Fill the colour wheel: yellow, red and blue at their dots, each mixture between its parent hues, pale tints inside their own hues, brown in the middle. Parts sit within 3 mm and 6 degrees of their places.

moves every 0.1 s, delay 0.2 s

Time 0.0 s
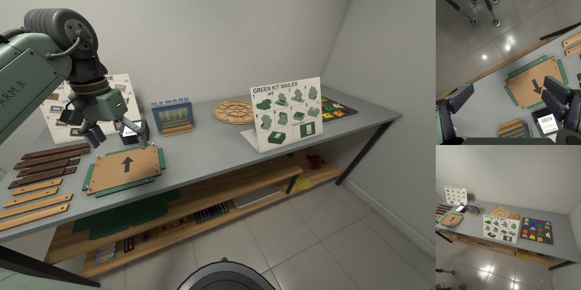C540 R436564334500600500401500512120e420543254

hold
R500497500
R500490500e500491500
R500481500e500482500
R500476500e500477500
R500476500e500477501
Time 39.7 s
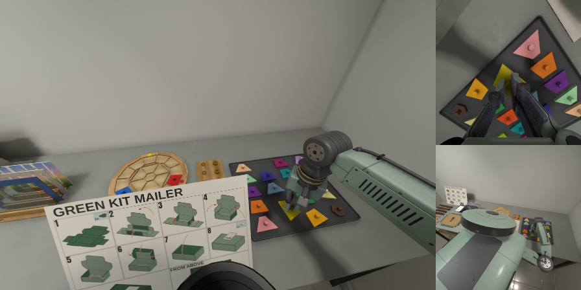C540 R560614319500600500418500557010e589555232

R461497539501519500500
R460498538501519500500e495493555
R457498535501519501500e492496554
R455499529501519501500e492506551
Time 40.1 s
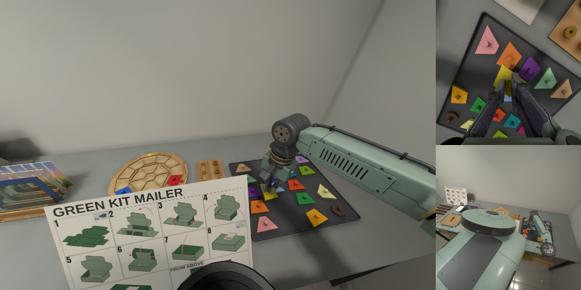C540 R545612335501600500436501577010e589549253

R452499524501519500500e488505550
R450499521500519500500e484499548
R448499521500520500500e481504551
R448499520501520501500e479506548
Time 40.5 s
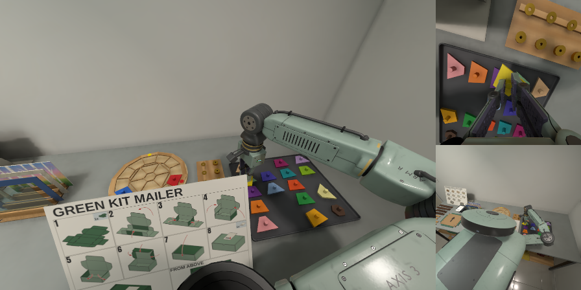C540 R526612347501600500460500592010e585549275

R450501519501519501500e475498542
R448500519501519501500
R449500519500519500500
R449500519501519500500
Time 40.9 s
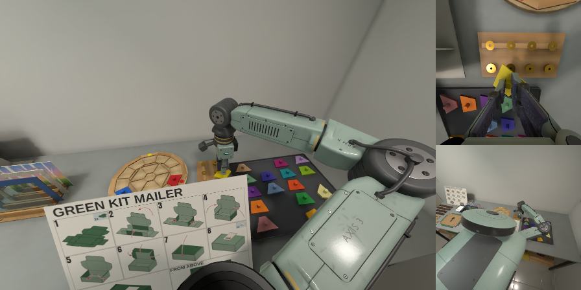C540 R504612355500600500487500599010e575549296

R449501519501520501500e461491534
R449501519501519501500
R450501519500516501500
R450502519500513500500e454491526
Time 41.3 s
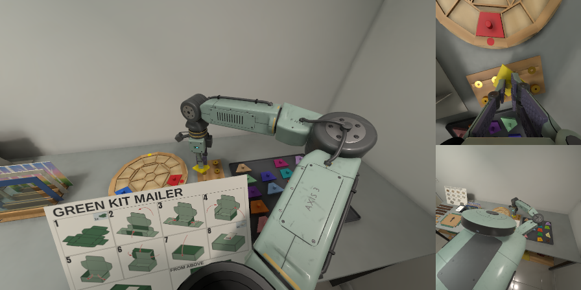C540 R482612363500600500516500599010e560546313

R448502519501511500500e444471517
R447501519501508500500e436462510
R448501520501506501500e437472507
R449501520501505501500e440485507
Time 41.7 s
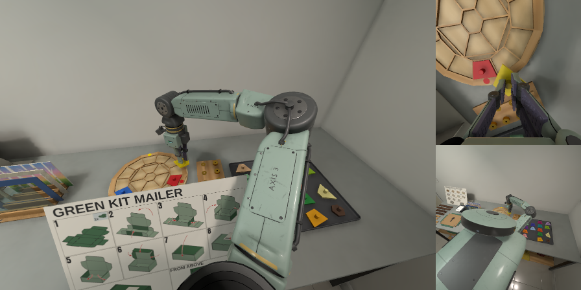C540 R463613370501600499532501595010e539540324

R448502520501505501500e440494508
R448502520501505500500e440500506
R449504520501506500500e440506504
R452506518501507501500e443510502
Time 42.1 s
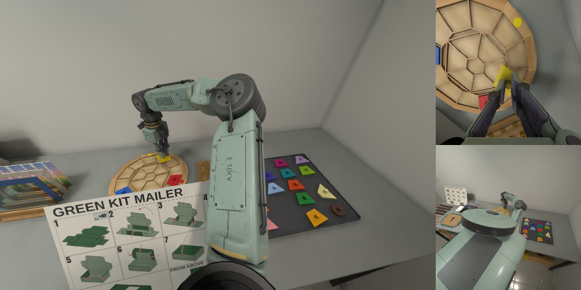C540 R438614379500600499541500591010e512533327

R462510515501507501500e452510499
R475511510501505500500e465508498
R487508506500503500500e481506498
hold
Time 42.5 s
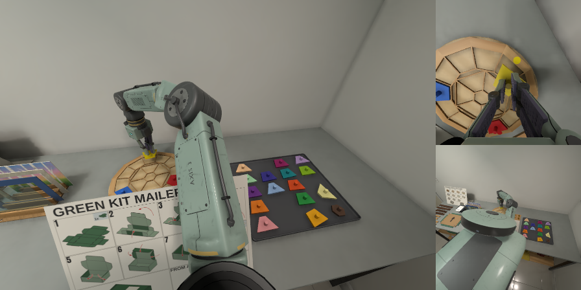C540 R420617386500600500550500587010e489536328

hold
R501500500
R501502500
R501511500
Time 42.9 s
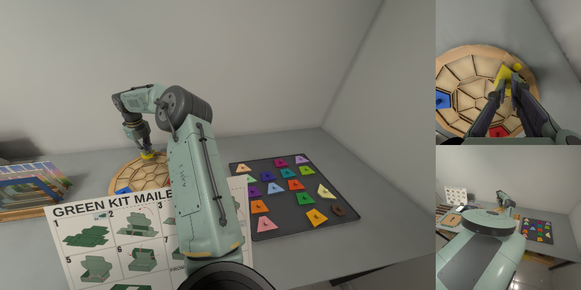C540 R418618387500600500551500586010e483538328

R501519500500501500500e497503501
R500520500e496503500
R500513500e497502500
R500506500
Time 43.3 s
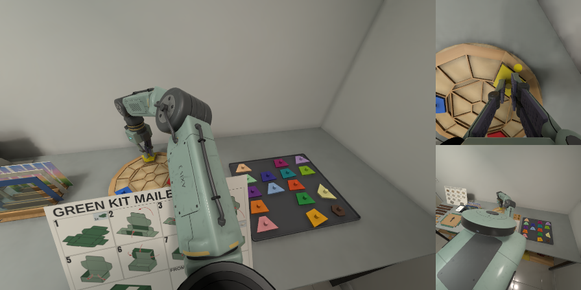C540 R418624387500600499552500586010e483539328

hold
hold
R500501500501500500510
hold
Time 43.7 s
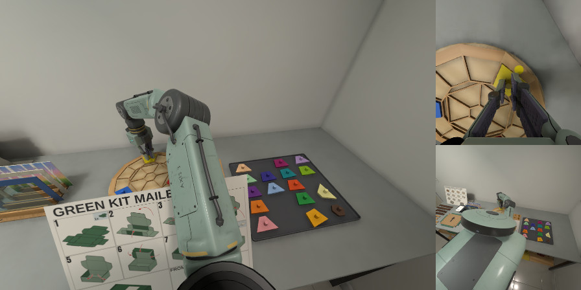C540 R418626387500600500552500586010e482540329

hold
hold
hold
hold
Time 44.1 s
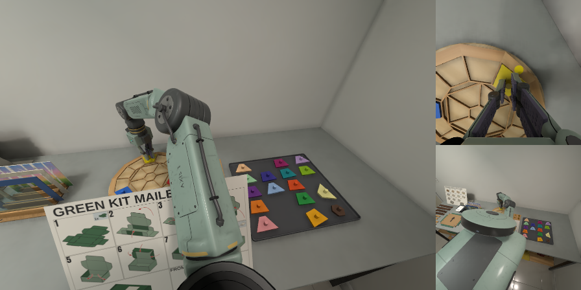C540 R418626387500600500552500586010e482539329

R500500500
hold
R501493500500500500513
R503480499
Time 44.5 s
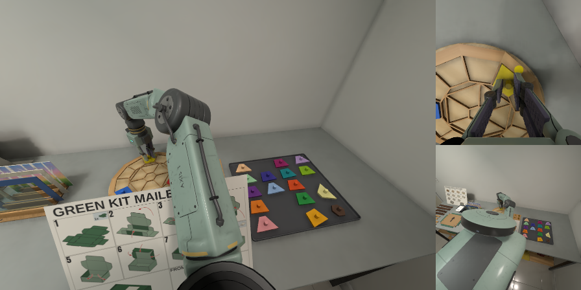C540 R418626387500600500552500586021e482539329

R512473493500498500500
R527476485499493500500e537480497
R541485480499490500500e556487501
R547491479500489500500e564493500
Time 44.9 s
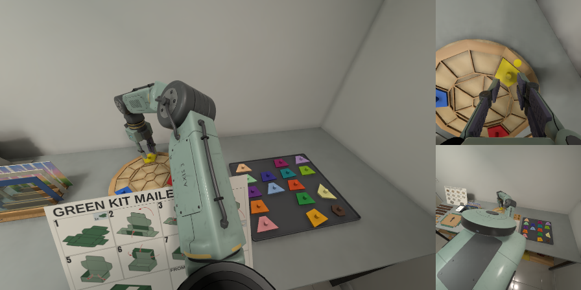C540 R422618385500600501550499587034e485535327

R548496477500491500500e563496497
R548497476499493500500e559497493
R549499475499493499500e558502491
R550500475499492499500e560511490
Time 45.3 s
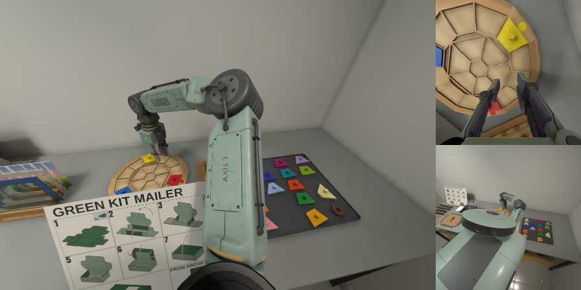C540 R441614376500600501537499593034e510531326

R549500475499491500500e562520490
R549500476499492500500e562527488
R549500476499491500500e558533487
R551501475499487499500e556532481
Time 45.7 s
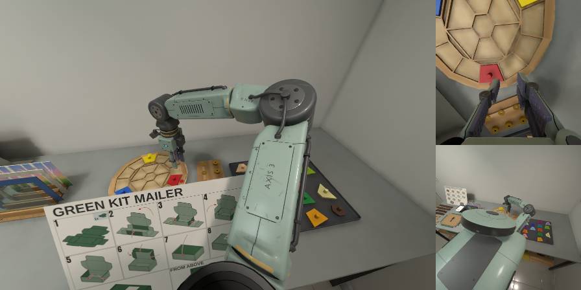C540 R461614365500600501526499597034e535534322

R550500475499484499500
R548501476499483500500
R549502476499482500500
R549502476499483499500e538508461
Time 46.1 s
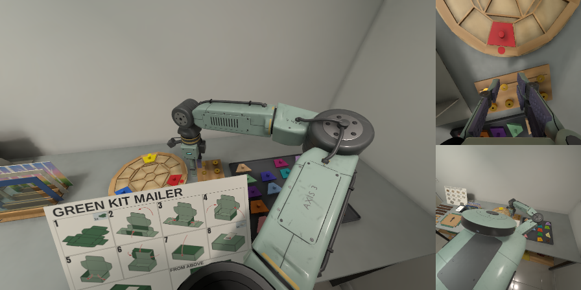C540 R482614355500600501507499600034e558544313

R547502476499484499500e534507459
R542502479499485500500e529509461
R531502484499476500500e521512471
R516501493500460499500e511515489
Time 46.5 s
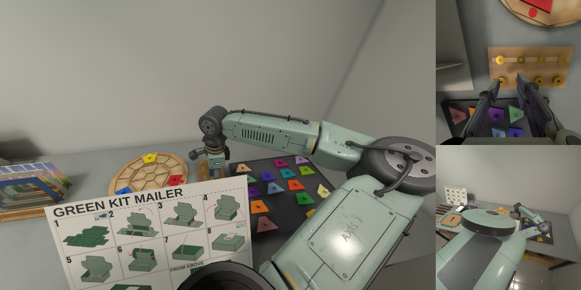C540 R501614345500600501483499598034e575548297

R504500499500449499500e503517503
R499500500499444499500e501513506
R499500500499443499500e500509505
R500500500500443499500
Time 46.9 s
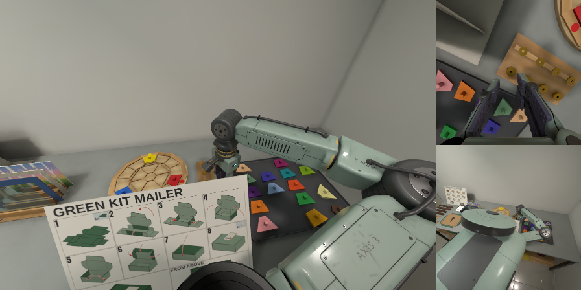C540 R508615342500600501438499579034e581554289

R500501500500444500500e502516504
R500501500500443500500
R500500500500444500500e501515504
R500500500500444500500
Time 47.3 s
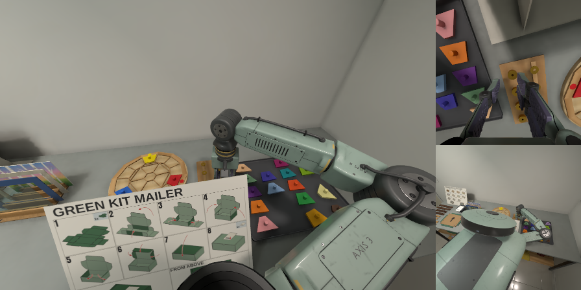C540 R507615342500600500400500507034e582560291

R500500501500444499500
R500500500500444499500e499514505
R499500500500443499500e499498501
R500500500500443500500e500493498
